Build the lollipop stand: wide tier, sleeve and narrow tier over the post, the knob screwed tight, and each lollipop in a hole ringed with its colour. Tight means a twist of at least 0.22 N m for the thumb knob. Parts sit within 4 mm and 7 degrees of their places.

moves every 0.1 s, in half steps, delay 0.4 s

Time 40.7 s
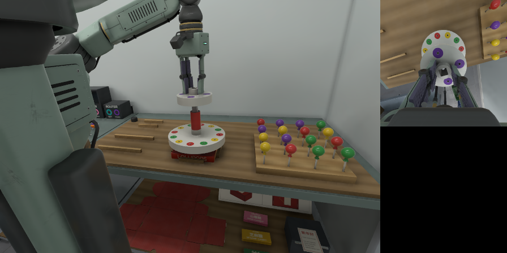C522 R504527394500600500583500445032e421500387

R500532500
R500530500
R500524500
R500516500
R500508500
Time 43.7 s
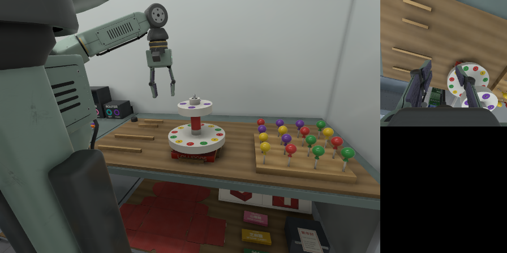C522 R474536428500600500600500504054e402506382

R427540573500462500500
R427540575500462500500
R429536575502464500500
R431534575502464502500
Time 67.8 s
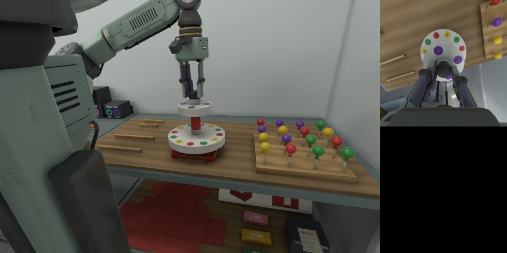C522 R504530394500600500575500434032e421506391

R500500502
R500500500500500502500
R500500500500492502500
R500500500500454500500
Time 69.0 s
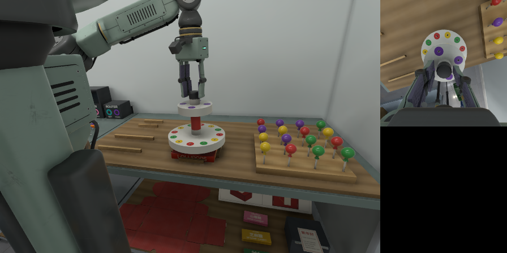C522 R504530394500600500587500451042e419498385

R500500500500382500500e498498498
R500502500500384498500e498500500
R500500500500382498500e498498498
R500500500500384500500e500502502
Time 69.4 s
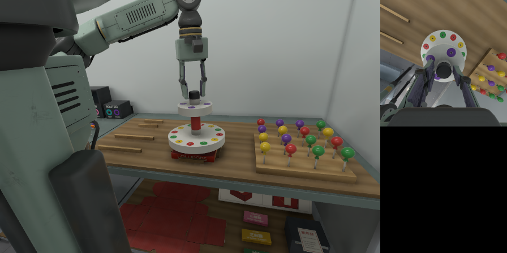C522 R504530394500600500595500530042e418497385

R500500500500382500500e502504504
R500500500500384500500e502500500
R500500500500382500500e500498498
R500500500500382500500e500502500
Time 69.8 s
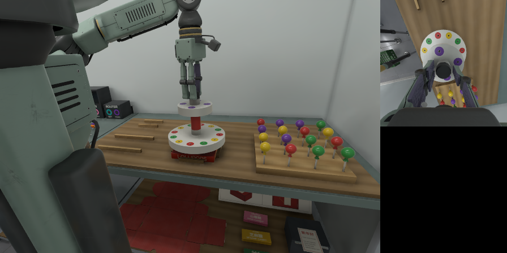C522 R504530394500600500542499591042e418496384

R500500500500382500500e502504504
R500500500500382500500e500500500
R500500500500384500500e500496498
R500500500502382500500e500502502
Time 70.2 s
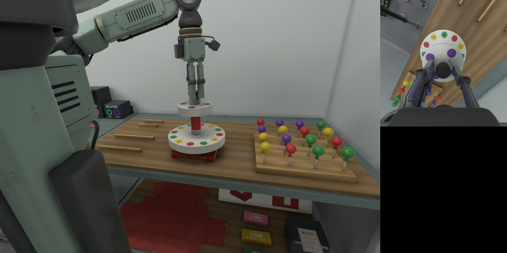C522 R504530394500600500460500592042e418497384

R500500500502380500500e500506504
R500500500500384498500e500502500
R500500500500382498500e500498498
R500500500500382500500e500502502
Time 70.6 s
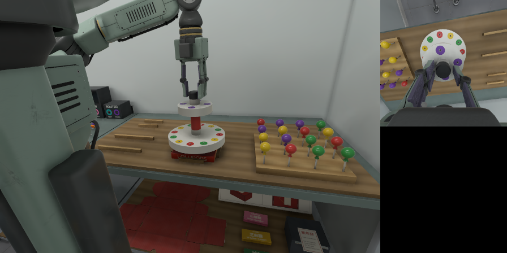C522 R504530394500600500406500533042e418497384

R500500500500390500500e500490494
R500500500500428500500
R500498500500472500500
hold
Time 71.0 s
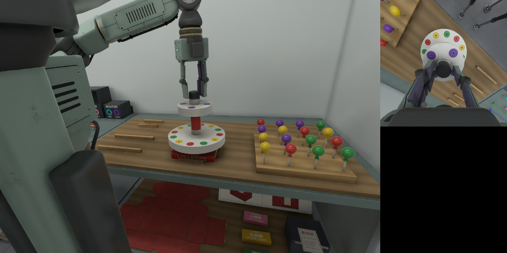C522 R504530394500600501413500451042e418497385

hold
R500500500500502500484
hold
hold
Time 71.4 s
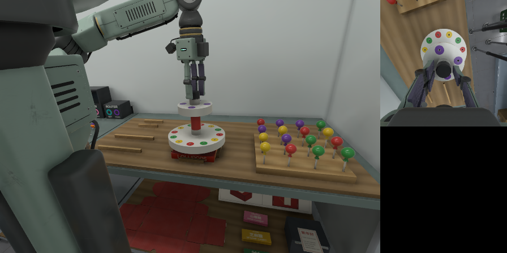C522 R504530394500600501449500414042e418495383

hold
hold
hold
R500500500500508500494
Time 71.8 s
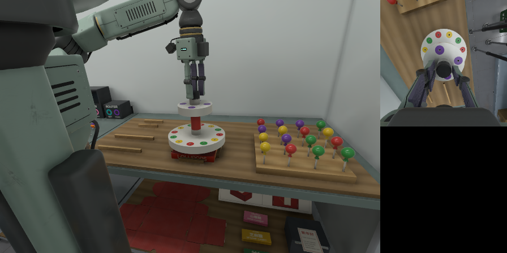C522 R504530394500600501449500414035e418495383

R500500500500546500500
R500500500500588500500
R500500500500610500500e518558539
R500502500500616500500e513544530
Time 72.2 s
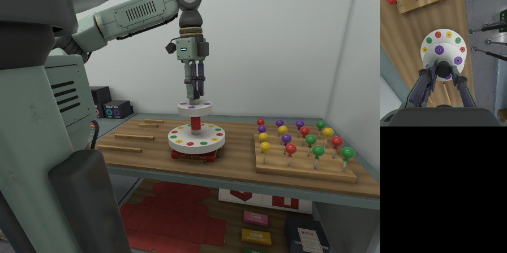C522 R504530394499600500448500414032e418495383

R500502500500618500500e509528518
R500502500500616500500e502508506
R500502500500620502500e500500500
R498502500500620502500e498498498
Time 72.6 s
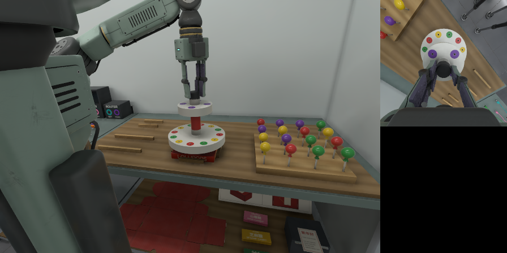C522 R504530394500600501408500460032e420502388

R498502500500616502500e500498498
R498502500500618502500e502500500
R498502500500618502500e502502502
R498502500500618502500e502498500
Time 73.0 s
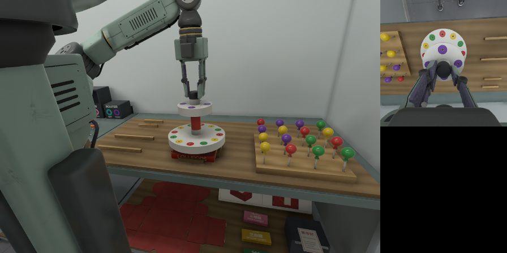C522 R504530394501600501409500542032e421505390

R498502500500616502500e500492496
R498502500502618502500e502500500
R498502502502616502500e502504502
R498502502502616502500e502498500
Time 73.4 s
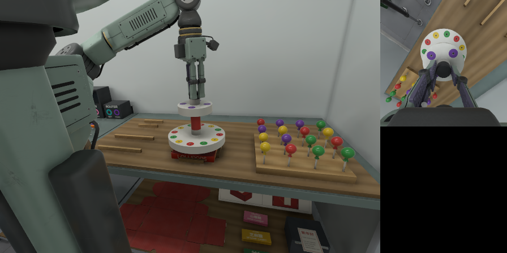C522 R504530394501600500469500595032e421506390

R498502502502620502500e496492496
R498502502502616502500e498500500
R498502502502618500500e500502500
R498502502500618500500e498500498
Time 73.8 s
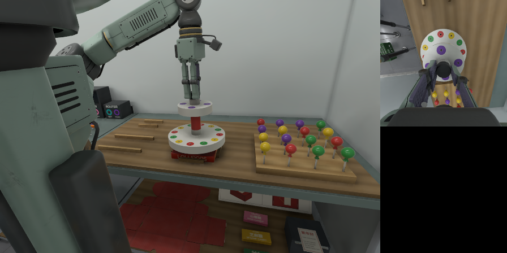C522 R504530394501600500550500586032e421506391

R498502502500616500500e498498498
R498502502500618500500e500500500
R498502502500618500500e502502502
R500502502502618500500e504508506
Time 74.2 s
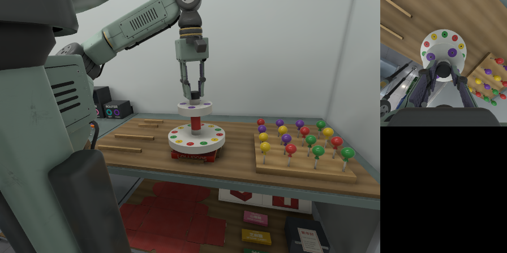C522 R504530394500600500598500521032e421506391

R500502502502616500500e502506504
R500502502500610500500e506512508
R500502502500572502500
R500502502500528502510
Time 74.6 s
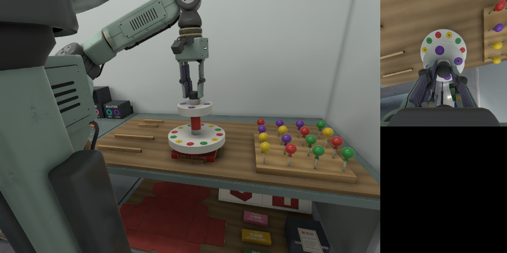C522 R504530394500600500581500441032e421506390

hold
hold
hold
R500498500500492500500
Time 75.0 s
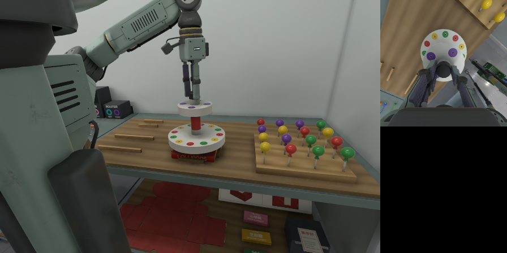C522 R504530394500600500531500405032e422508392

R500498500500454498500
R500500500500412498500
R500500498502390500500e479446465
R500500500500384500500
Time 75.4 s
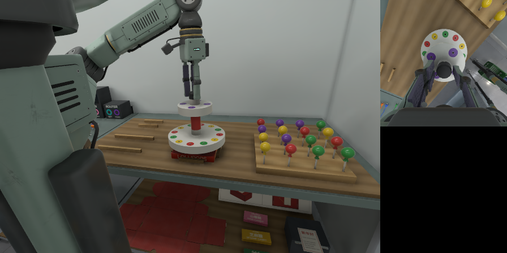C522 R504530394499600500531500405042e423508392

R500500500500382500500e489464474
R500500500500382498500e496490490
R500500500500382498500e498498498
R500498500500384498500e498498498
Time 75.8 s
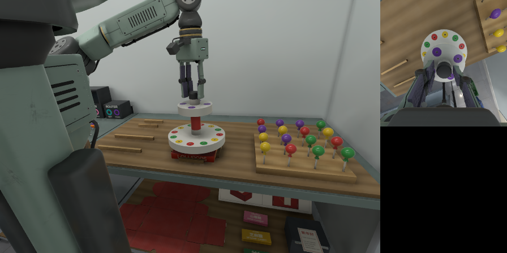C522 R504530394500600501580501440042e420502388

R500500500500384500500e502502502
R500502500500384500500e502506504
R500500500500382500500e500502502
R500500500500384500500e500498498
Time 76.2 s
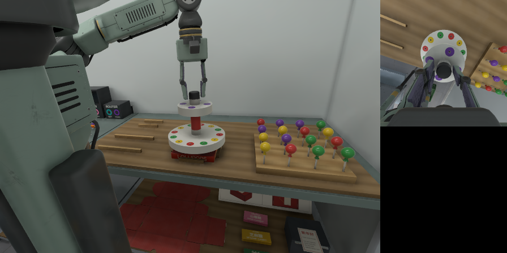C522 R504530394500600500598500520042e418497385

R500500500500384500500e500502502
R500500502500384498500e500506504
R500500500500384498500e500500500
R500500500500382500500e500498498
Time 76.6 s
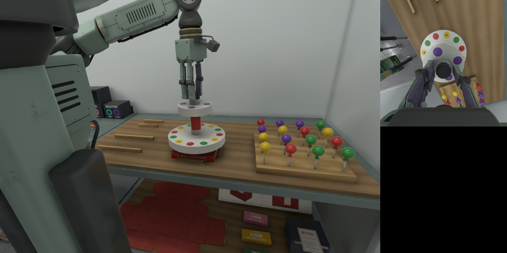C522 R504530394500600500551500586042e418497385

R500500500500384500500e502502502
R500500500500382500500e500496498
R500500500500384500500e498492494
R500498500500384500500e500498498
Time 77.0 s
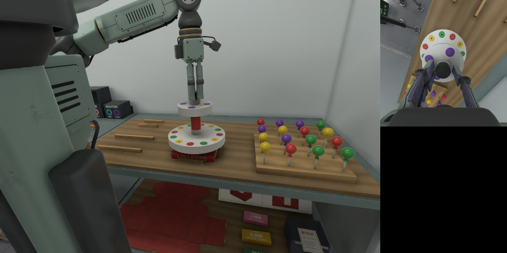C522 R504530394500600500472500596042e418497385

R500500500500382500500e500506504
R500500500500382500500e500502502
R500500500500384500500e500498498
R500500500500382500500e500502500
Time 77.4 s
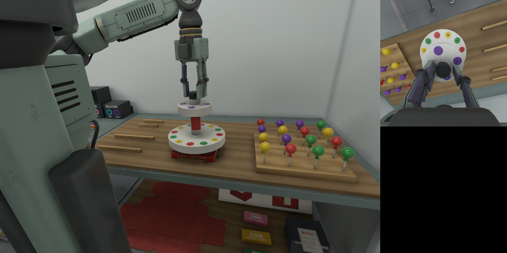C522 R504530394500600501410500544042e418496384

R500500500500384500500e500504504
R500500500500392500500e498496498
R500500500500428500500
R500500500500470500500
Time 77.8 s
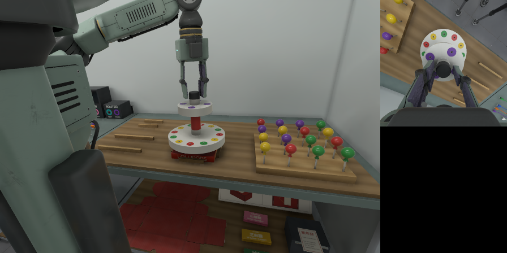C522 R504530394500600500407500462042e418497384

hold
hold
R500500500502502500478
hold
